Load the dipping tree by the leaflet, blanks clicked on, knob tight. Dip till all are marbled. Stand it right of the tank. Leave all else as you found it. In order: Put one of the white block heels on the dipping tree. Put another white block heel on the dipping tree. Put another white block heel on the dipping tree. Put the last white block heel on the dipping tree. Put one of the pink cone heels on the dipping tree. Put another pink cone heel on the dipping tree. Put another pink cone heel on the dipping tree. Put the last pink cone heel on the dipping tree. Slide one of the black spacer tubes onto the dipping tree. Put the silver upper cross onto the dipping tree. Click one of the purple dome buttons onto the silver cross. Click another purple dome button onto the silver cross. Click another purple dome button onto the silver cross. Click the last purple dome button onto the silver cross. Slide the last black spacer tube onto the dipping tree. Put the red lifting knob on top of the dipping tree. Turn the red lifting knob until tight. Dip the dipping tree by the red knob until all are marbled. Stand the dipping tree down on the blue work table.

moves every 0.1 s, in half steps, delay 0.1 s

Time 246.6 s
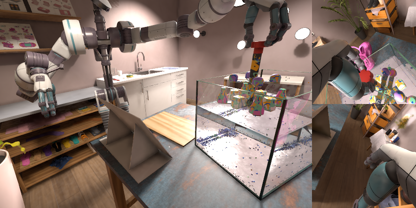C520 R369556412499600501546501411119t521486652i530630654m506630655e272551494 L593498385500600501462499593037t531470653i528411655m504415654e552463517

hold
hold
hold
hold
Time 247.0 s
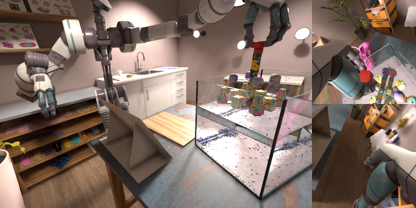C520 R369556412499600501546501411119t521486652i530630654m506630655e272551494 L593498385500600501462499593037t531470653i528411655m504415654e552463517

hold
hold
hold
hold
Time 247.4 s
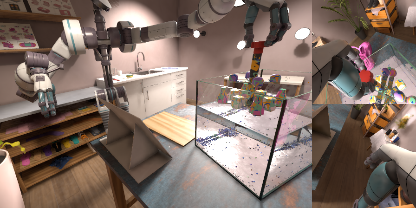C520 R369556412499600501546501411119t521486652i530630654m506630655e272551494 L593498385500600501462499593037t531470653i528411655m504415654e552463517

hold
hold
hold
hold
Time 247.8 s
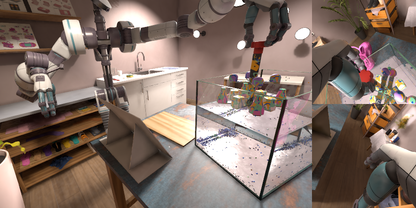C520 R369556412499600501546501411119t521486652i530630654m506630655e272551494 L593498385500600501462499593037t531470653i528411655m504415654e552463517

hold
hold
hold
hold
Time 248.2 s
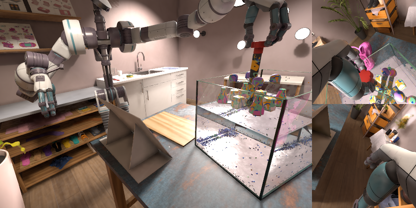C520 R369556412499600501546501411119t521486652i530630654m506630655e272551494 L593498385500600501462499593037t531470653i528411655m504415654e552463517

hold
hold
hold
hold
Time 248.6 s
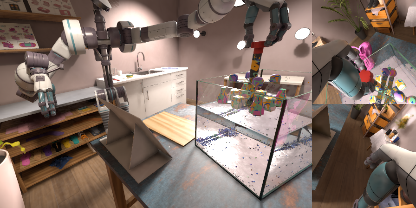C520 R369556412499600501546501411119t521486652i530630654m506630655e272551494 L593498385500600501462499593037t531470653i528411655m504415654e552463517

hold
hold
hold
hold
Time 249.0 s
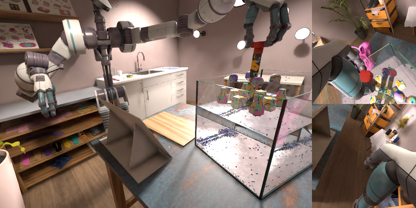C520 R369556412499600501546501411119t521486652i530630654m506630655e272551494 L593498385500600501462499593037t531470653i528411655m504415654e552463517

hold
hold
hold
hold
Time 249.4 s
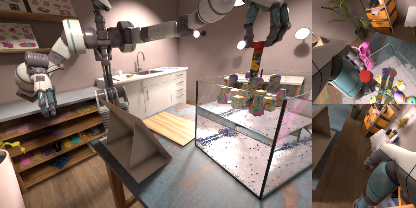C520 R369556412499600501546501411119t521486652i530630654m506630655e272551494 L593498385500600501462499593037t531470653i528411655m504415654e552463517

hold
hold
hold
hold
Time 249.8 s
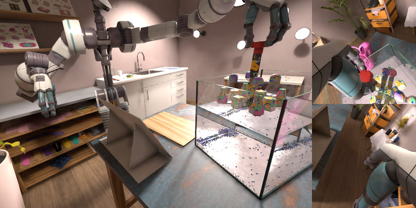C520 R369556412499600501546501411119t521486652i530630654m506630655e272551494 L593498385500600501462499593037t531470653i528411655m504415654e552463517

hold
hold
hold
hold
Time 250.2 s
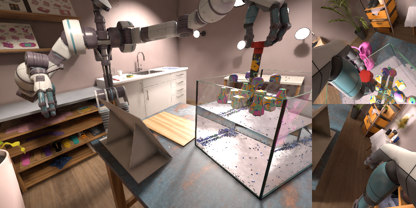C520 R369556412499600501546501411119t521486652i530630654m506630655e272551494 L593498385500600501462499593037t531470653i528411655m504415654e552463517

hold
hold
hold
hold
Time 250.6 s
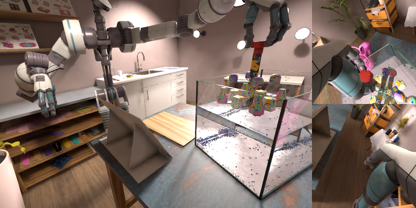C520 R369556412499600501546501411119t521486652i530630654m506630655e272551494 L593498385500600501462499593037t531470653i528411655m504415654e552463517

L497438503
L497392503e486450490
L493360502e479432484
L490368506e477436479
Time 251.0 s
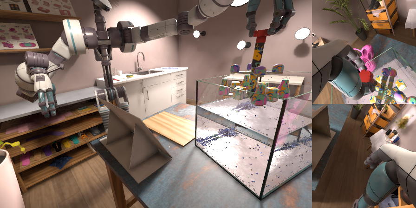C520 R369556412499600501546501411119t521486652i530630654m506630655e273551494 L593482385500600500462500592037t531470653i528411655m504415654e550455515

L492380508e478442482
L498380516e481442493
L495386542500498500500e499450525
L491404572500496500500e520466562
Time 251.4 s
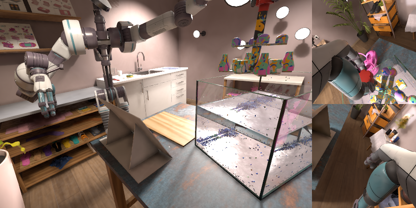C520 R369556412499600501546501411119t521486652i530630654m506630655e272551494 L592460388500600500462500592037t531470653i528411655m504415654e548444514

L490430599500494500500e537486591
L490448613500494500500e542498603
L489468617502494501500e540508611
L487486615501496502500e538514612
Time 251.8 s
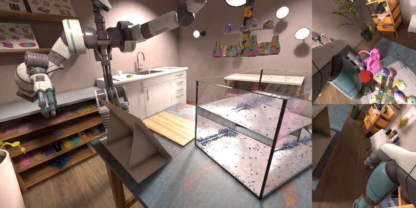C520 R369556412499600501546501411119t521486652i530630654m506630655e272551495 L591450410501600499458501591037t531470653i528411655m504415654e558444535

L484502610501496502500e533522613
L484510610501494502500e528526611
L484518610e521528612
L486526610501496502500e515528612
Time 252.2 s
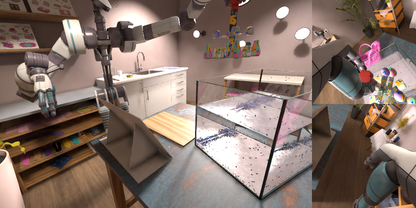C520 R369556412500600501546501411119t521486652i530630654m506630655e272551495 L588455432501600499455501589037t530470653i528411655m504415654e564449559

L487538606501494502500e510532608
L490546599e504532607
L490556590501496502500e499532603
L489562586499496502500e494530598
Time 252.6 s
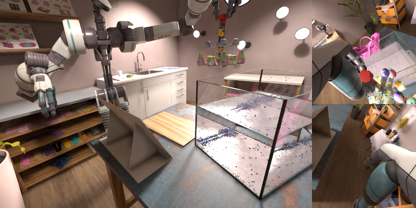C520 R369556412499600501546501411119t521486652i530630654m506630655e272551495 L586466454501600500451501587037t530470653i528411655m504415654e566456582

L487570579499496502500e490530597
L488574573499496502500e486524589
L490580566
L492578560499498502500
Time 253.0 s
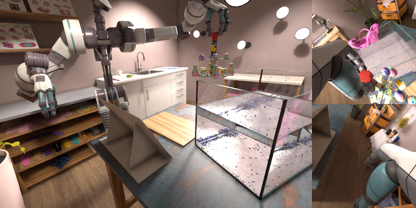C520 R369556412500600501546501411119t521486652i530630654m506630655e273551495 L584484469500600499449501586037t530470653i528411655m504415654e563462602

L493590554
L493592548500498500500
L493590542500496500500
L493592533
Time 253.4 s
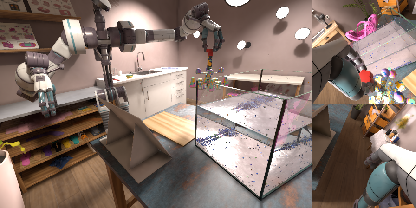C520 R369556412499600501546501411119t521486652i530630654m506630655e273551495 L584506479500600500448500585037t530470653i528411655m504415654e559465615

L493594527
L494596523
L495592519498498499500
L496586515
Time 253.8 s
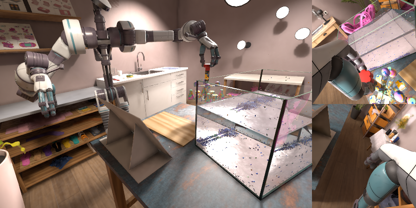C520 R369556412499600501546501411119t521486652i530630654m506630655e273551495 L583529484500600500447500585037t530470653i528411655m504415654e556467621

L497572510
L496558505
L495552503
L496554501
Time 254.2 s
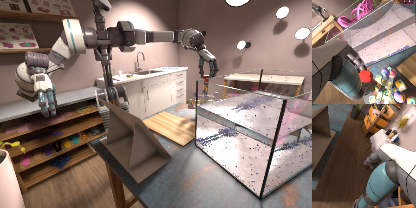C520 R369556412499600501546501411119t521486652i530630654m506630655e273551495 L583546485500600500447500585037t530470653i528411655m504415654e557468620

L498552501
L498544501
L499526502500500500500
L498508501
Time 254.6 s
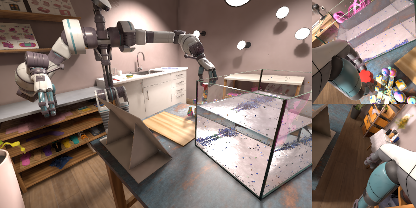C520 R369556412499600501546501411119t521486652i530630654m506630655e273551495 L583558486500600500447500585037t530470653i528411655m504415654e558470618

L496498501
L496500501
hold
hold
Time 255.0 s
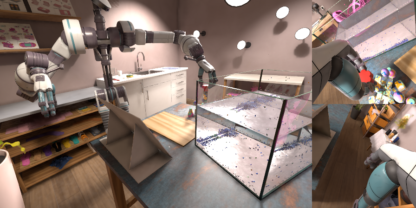C520 R368556412499600501546501411119t521486652i530630654m506630655e273551495 L583559485500600500447500585037t530470653i528411655m504415654e558470617

L499498502
hold
L499506502t497464488i501527492m502512496
Lt499487497i501509498m501504499
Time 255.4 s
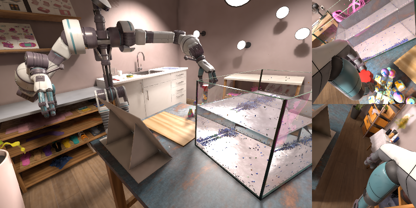C520 R368556412499600501546501411119t521486652i530630654m506630655e273551495 L583559485500600500447500585037t530470653i528411655m504415654e558470617

L499502502t500501500i500499500m500499500
hold
Li499500500
Lt499500500i499500500m500499500
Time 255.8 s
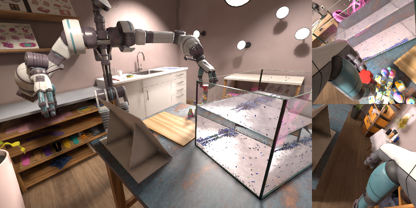C520 R368557412499600501546501411119t521486652i530630654m506630655e273551495 L583559485500600500447500585041t531473653i528409655m504414654e558471617

Lt500502500i500497500m500497500
Lt497507500i500494500m500493500
L500500500t493510500i502491499m501489500
Lt493510500i502491499m501489500
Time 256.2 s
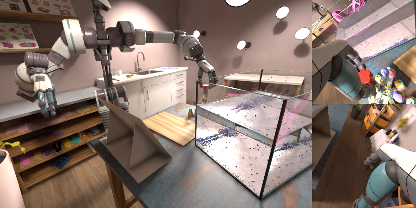C520 R368556412499600501546501411119t521486652i530630654m506630655e273551495 L583559486500600500447500585053t528479653i528403655m504407654e558471618

L500494500t494507500i502493500m501491500
L500472500i501497500m501496500
L498446499t498500500i500501500m501500500
L491430502t499503500i500498500m500498500
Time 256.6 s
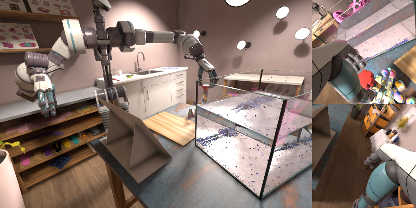C520 R368556412499600501546501411119t521486652i530630654m506630655e273551495 L583554486500600500447500585067t522485653i530397655m506399654e557470619

L481426507t499506500i500494500m500494500
L467420514t500510500i500491500m500491500
L452420518t500510500i500491500m500490500
L444420522i500495500
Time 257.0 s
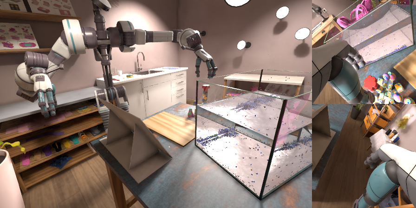C520 R368556412499600501546501411119t521486652i530630654m506630655e273551495 L576538488500600500447501584084t521494653i530389655m506390654e555466625

L447424521
L465452513
L487482503
hold
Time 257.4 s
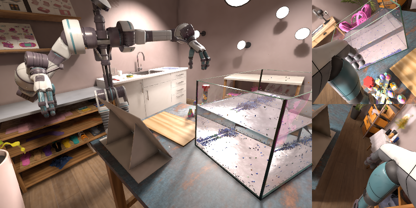C520 R368556413500600501546501411119t521486652i530630654m506630655e273551495 L568527491501600500447501585090t521497653i530387655m506387654e553464629

hold
hold
hold
hold
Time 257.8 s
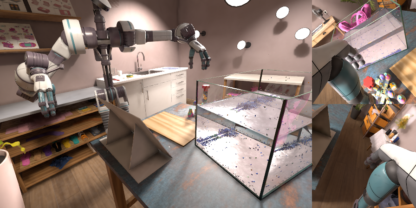C520 R368556412499600501546501411119t521486652i530630654m506630655e273551495 L568527491500600500447500585090t521497653i530387655m506387654e553464628

hold
hold
hold
hold
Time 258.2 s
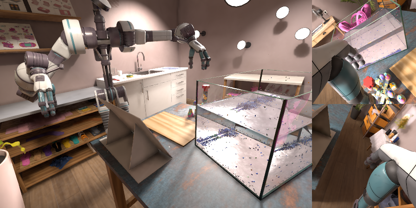C520 R368556412499600501546501411119t521486652i530630654m506630655e273551495 L568527491500600500447500585090t521497653i530387655m506387654e553464628

hold
hold
hold
hold
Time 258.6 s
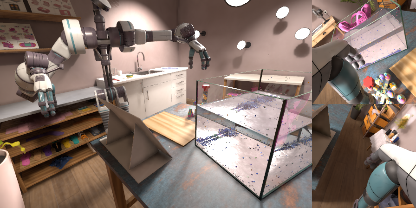C520 R368556412499600501546501411119t521486652i530630654m506630655e273551495 L568527491500600500447500585090t521497653i530387655m506387654e553464628

hold
hold
hold
hold
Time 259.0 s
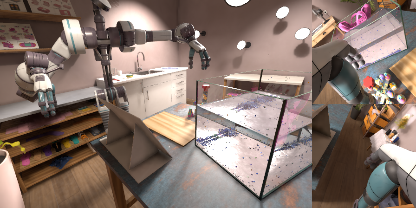C520 R368556412499600501546501411119t521486652i530630654m506630655e273551495 L568527491500600500447500585090t521497653i530387655m506387654e553464628

done
